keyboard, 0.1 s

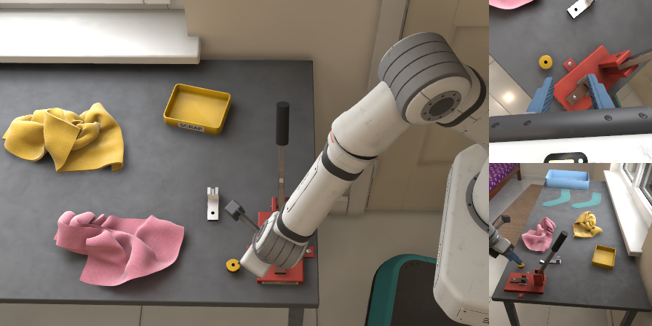R -1 1328 705, -17 89 43, 57 -27 77, 48. Camera 1426, -2 83 56, 100 2 0

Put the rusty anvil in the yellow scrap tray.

> d3 w1 i1 e4 j2
